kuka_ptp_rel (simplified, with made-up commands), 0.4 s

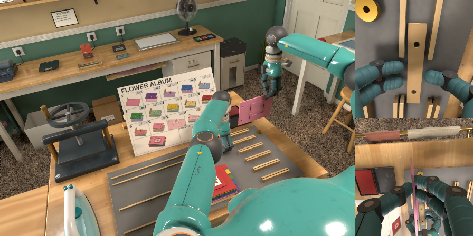R joints 101 67 -72 67 -82 100 24, 565 -352 1077, 1 0 -100, -100 2 -1, 0, tips 0 -8 145, 12 7 146, -12 7 146. L joints 104 -9 -73 14 -92 85 44, 546 -124 894, 0 0 -100, 100 2 0, 26, tips 0 22 129, 12 -21 130, -12 -21 130. Torso joints 470. Base. Camera -157 262 1638, 78 -23 -59, -35 -93 -10

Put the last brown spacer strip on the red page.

R: PTP_REL {A1 0.01, A2 0.04, A3 0.01, A4 0.06, A5 0.01, A6 0.00, A7 0.02}
L: PTP_REL {A1 -0.06, A2 0.25, A3 -0.06, A4 0.56, A5 0.00, A6 0.02, A7 0.30}
L: GRIP(13.9)
L: SET_thumb({thumb_x 0.0, thumb_y -6.6, thumb_z -1.1})
L: SET_index({index_x 0.0, index_y 10.2, index_z -0.1})
L: SET_middle({middle_x 0.0, middle_y 10.0, middle_z 0.0})
